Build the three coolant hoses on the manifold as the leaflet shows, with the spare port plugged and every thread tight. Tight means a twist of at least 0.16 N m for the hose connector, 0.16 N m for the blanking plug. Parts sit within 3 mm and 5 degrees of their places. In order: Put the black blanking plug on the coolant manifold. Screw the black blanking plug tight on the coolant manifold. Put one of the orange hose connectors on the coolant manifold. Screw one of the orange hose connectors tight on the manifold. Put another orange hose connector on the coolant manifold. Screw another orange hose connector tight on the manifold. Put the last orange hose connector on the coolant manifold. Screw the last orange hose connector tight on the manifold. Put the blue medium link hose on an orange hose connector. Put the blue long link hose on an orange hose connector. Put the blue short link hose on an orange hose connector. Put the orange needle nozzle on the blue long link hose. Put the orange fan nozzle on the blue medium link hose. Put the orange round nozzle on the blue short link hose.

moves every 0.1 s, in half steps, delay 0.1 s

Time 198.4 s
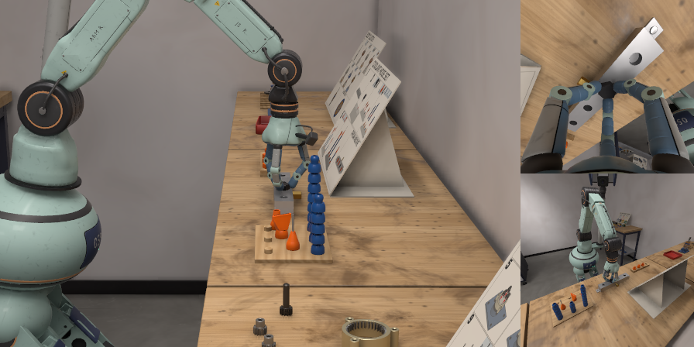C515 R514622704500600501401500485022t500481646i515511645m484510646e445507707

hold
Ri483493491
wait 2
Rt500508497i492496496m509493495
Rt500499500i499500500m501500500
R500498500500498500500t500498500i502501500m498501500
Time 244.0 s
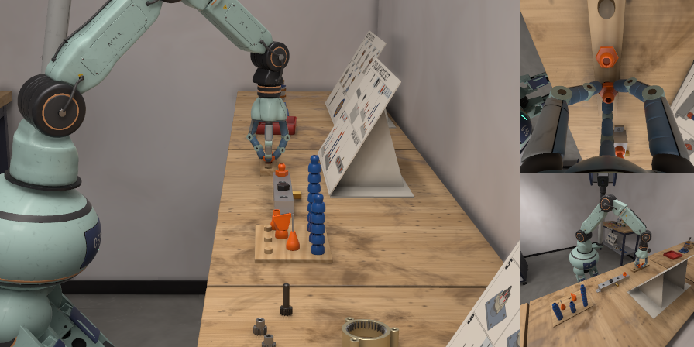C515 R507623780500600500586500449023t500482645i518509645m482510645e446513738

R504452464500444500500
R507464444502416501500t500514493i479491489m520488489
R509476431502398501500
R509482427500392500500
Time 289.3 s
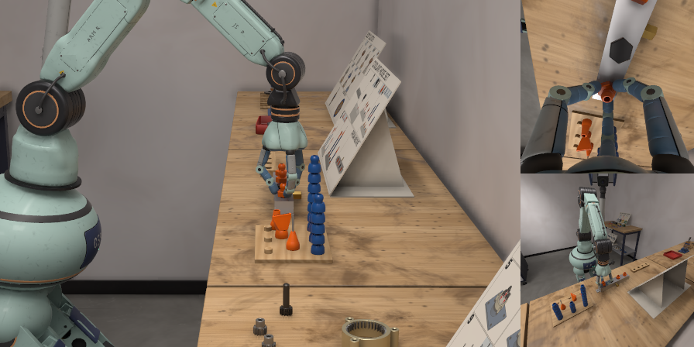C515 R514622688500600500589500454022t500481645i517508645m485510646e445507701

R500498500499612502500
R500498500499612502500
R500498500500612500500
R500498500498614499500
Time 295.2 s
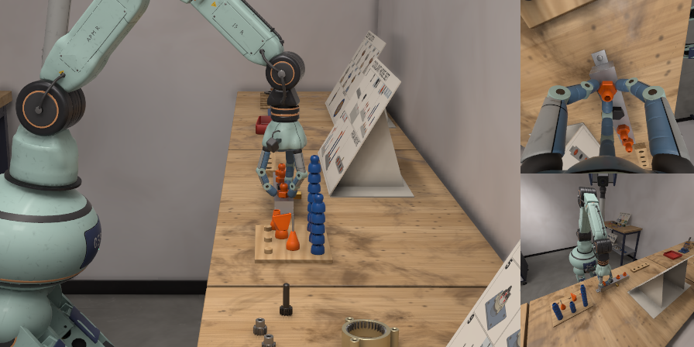C515 R514621689501600500433500574028t500477647i519511647m482510647e445507701

R500502500499522502500t500519492i481489489m520489489
R500500500500544500500t500519491i481489488m521488488
R500500500500574500500t500517492i482490490m519488489
R498500499500600500500t500517492i480491489m518486489
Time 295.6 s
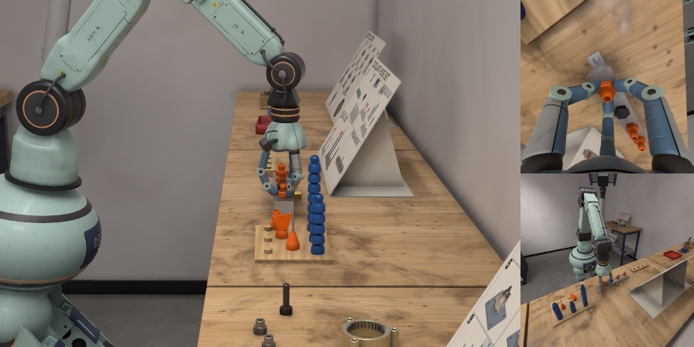C515 R514622688500600500462500592023t500481646i518508646m485511646e445507701

R498498499499612502500
R498498499499614502500t500518491i477491487m520483486
R500500500499616502500t500520490i475490485m522481484
R499498502500614500500t500521489i473490484m523481483
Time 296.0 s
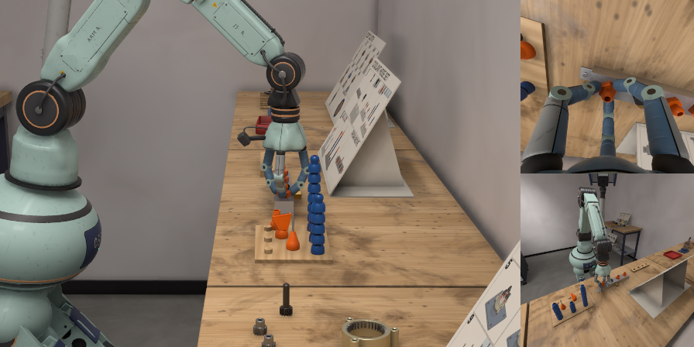C515 R514622688500600500546500589022t500481646i518508645m485511646e445508701

R499498502500612500500m523480483
R500498500499614502500
R500498500499616502500
R499498502499614502500
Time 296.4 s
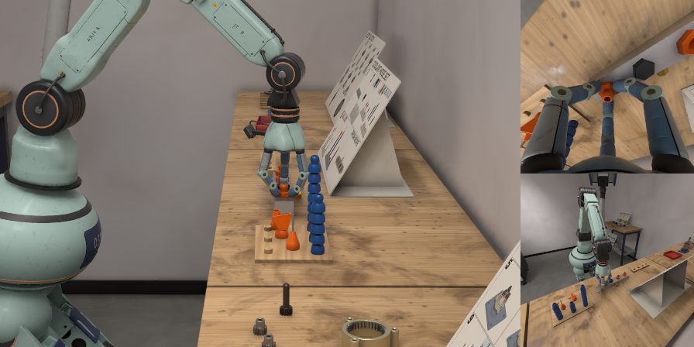C515 R514622688500600500595500532022t500481646i518508645m485511646e445507701

R499498502500612500500
R500498500500614500500
R500498500499614502500i473491484m522480483
R500498500499614502500
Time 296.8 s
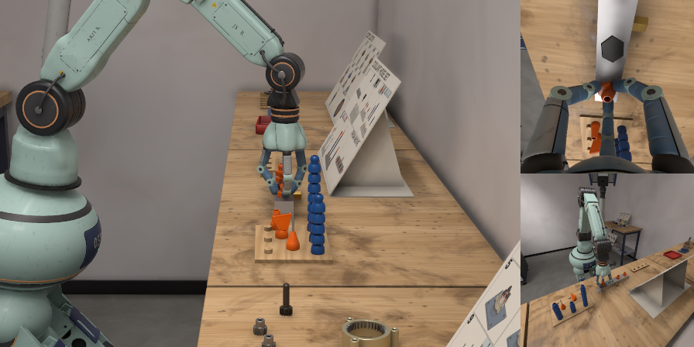C515 R514622688500600500586500449022t500481646i517508645m485511646e445507701

R500498500500616500500
R500498500500616500500
R500498500499614502500
R500498500499614502500m522479483
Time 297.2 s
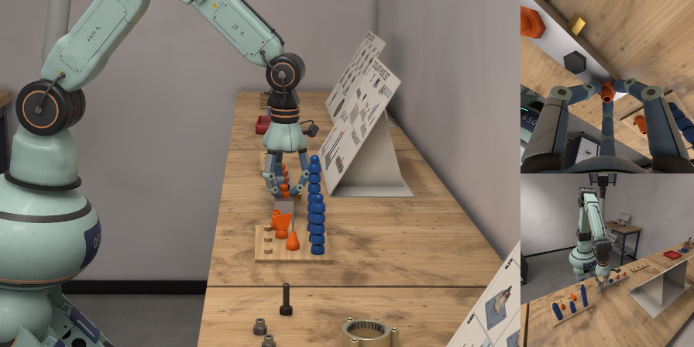C515 R514622688500600501505501400022t500481646i517509645m484510646e445508701

R500498500498614499500
R500498500498614499500
R500498500499614502500
R500498500499614502500
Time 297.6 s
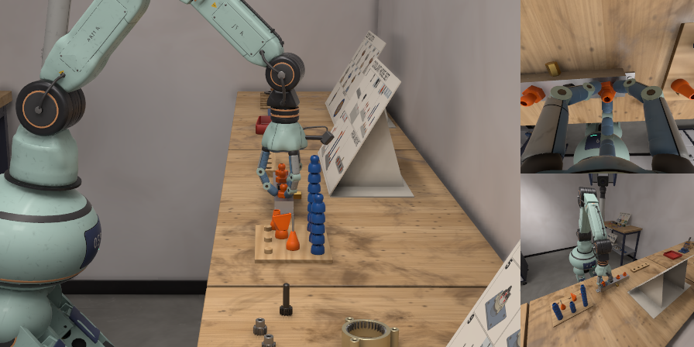C515 R514622688500600500434501425022t500481646i516509645m484510646e445507701

R500498500499614502500
R499498502499606502500
R499498502498566499500
R500498500498524499500
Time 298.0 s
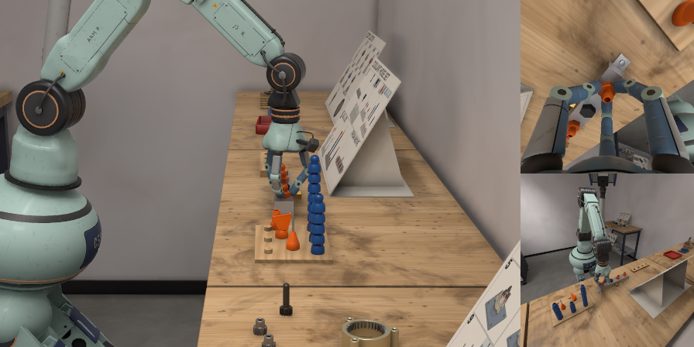C515 R514622688500600500400500497022t500481646i516510645m483509646e445507701

Rt500519491i477492487m521482485
Rt500515493i482495491m516485489
hold
hold
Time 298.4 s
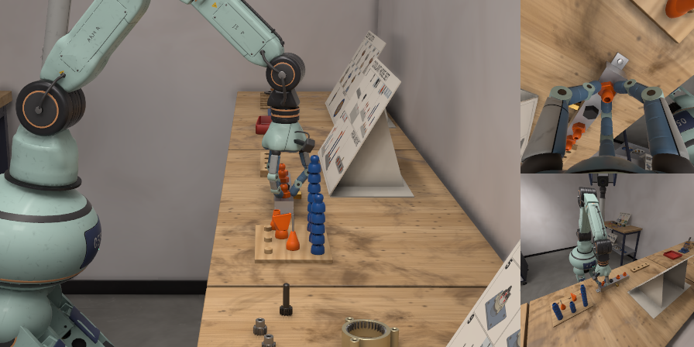C515 R514622688500600500400500498022t500481646i516511645m483508646e445507701

R499498502i483493491
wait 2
Rt500508497i492496496m509493495
Rt500499500i499500500m500501500
Rt500498500i502501500m498502500
R499498502500496500500t500496500i503502500m497502500
R500498500500478500500t500493500i507503500m494505500
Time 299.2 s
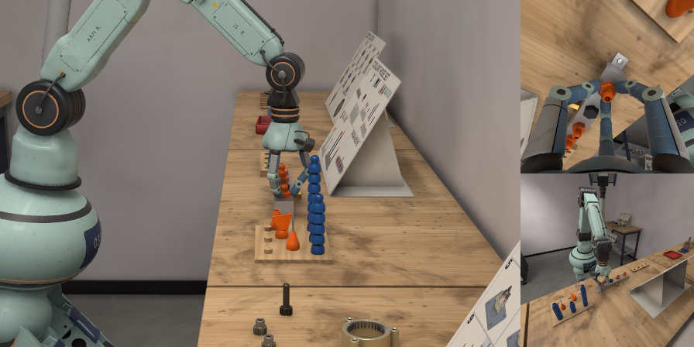C515 R514622688500600500400500498026t500479647i517512646m481508646e445507701

R500500500502454501500t500492499i508503500
R500500500502426501500t500495500i505501501m496504501
R500500500501402498500
R500500500501394498500m500502500
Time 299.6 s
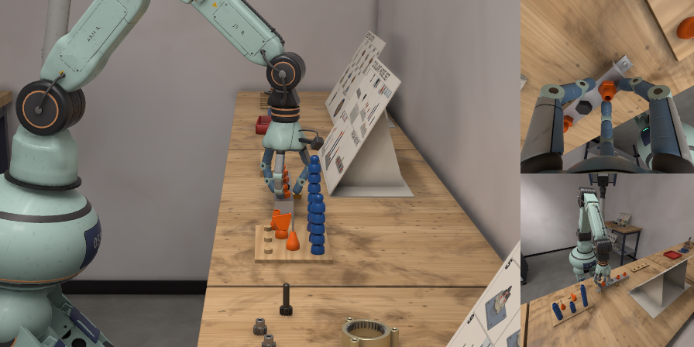C515 R514622689500600500411500455041t500471646i524515646m475513647e445507701

R500500500501392498500m500501500
R500500500501392498500
R500500500500392500500
R498500499500390500500
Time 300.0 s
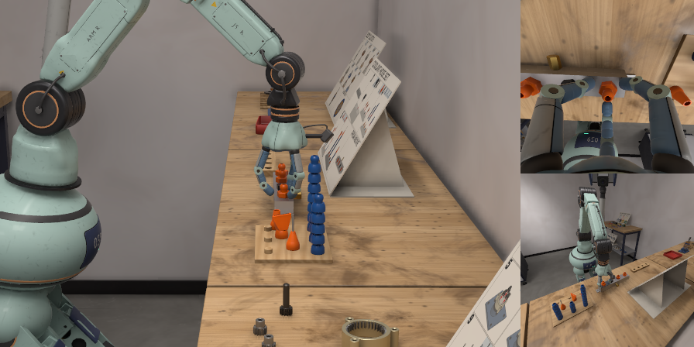C515 R514621689501600500472500404041t500471647i524514647m476514647e445507701

R500500500503390499500
R501500498503392499500
R501500498500392500500
R500500500500392500500
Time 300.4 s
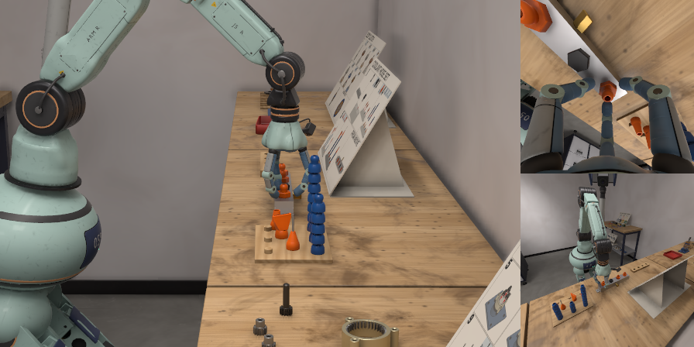C515 R514622688500600500553500415041t500471647i524514647m476514647e445507701

R500500500501390498500
R500500500501390498500
R500500500500390500500
R500500500500390500500
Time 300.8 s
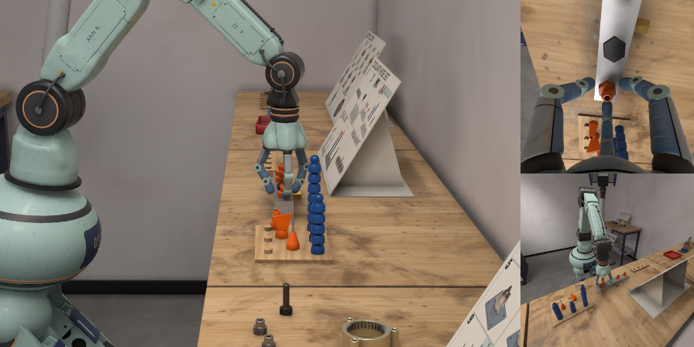C515 R514621688501600500598499482041t500471647i524514647m476514647e445507701

R500500500502392501500
R500500500502392501500
R500500500501390498500
R500500500501392498500
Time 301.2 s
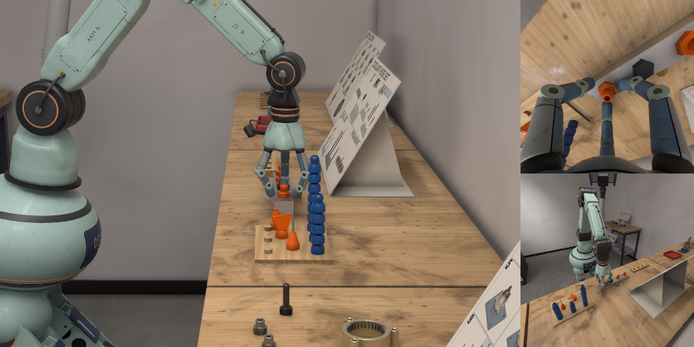C515 R514622688500600500579500561041t500471647i524514647m476514647e445507701

R500500500501400498500
R500500500500438500500
R500500500500478500500
hold
